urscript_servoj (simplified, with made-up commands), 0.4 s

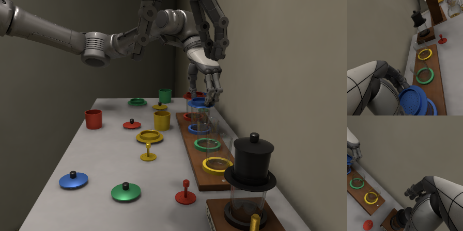R joints 82 55 -54 89 -106 76 -148, 684 -120 296, 0 0 -100, 94 34 0, 104, tips 9 -10 133, 25 112 135, 7 113 135, -11 113 131. L joints 51 44 -29 87 72 -75 -14, 748 247 122, 0 0 -100, -65 76 0, 53, tips 13 -14 134, 25 -82 135, 7 -84 135, -11 -46 61. Torso joints 679. Camera 704 -569 344, -4 95 -32, 100 5 2
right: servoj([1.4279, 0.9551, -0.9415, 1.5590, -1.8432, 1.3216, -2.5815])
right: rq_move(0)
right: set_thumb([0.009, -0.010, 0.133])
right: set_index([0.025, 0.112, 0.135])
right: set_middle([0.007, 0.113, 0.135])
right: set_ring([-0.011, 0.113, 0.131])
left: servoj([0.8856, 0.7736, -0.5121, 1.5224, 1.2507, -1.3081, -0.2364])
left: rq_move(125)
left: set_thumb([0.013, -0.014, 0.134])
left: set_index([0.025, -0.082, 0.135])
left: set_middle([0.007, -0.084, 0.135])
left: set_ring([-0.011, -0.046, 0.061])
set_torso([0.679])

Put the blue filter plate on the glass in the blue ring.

left: servoj([0.8739, 0.7667, -0.5171, 1.5165, 1.2420, -1.2943, -0.2447])
left: rq_move(161)
left: set_thumb([0.013, -0.028, 0.133])
left: set_index([0.024, -0.074, 0.134])
left: set_middle([0.007, -0.079, 0.134])
